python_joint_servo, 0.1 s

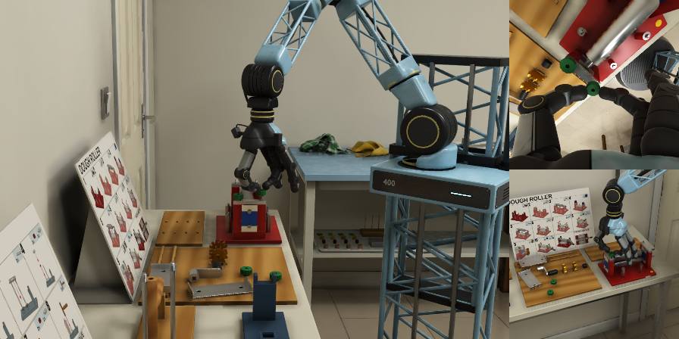R joints 82 32 66 122 -39 50 -165, 515 -250 1004, 0 1 -100, -99 14 0, 17, tips 0 -23 158, 30 95 176, 0 18 161, -30 94 176. Torso joints 497. Base. Camera 1805 712 1404, -78 -59 -21, -61 79 2
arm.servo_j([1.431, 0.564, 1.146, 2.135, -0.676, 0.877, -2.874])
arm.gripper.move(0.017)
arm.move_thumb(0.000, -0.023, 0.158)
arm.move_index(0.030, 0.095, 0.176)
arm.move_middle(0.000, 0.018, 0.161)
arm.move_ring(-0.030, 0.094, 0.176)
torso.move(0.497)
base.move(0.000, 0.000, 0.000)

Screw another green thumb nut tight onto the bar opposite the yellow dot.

arm.servo_j([1.442, 0.590, 1.168, 2.139, -0.712, 0.886, -2.843])
arm.gripper.move(0.003)
arm.move_thumb(0.000, -0.017, 0.155)
arm.move_middle(0.000, 0.009, 0.157)
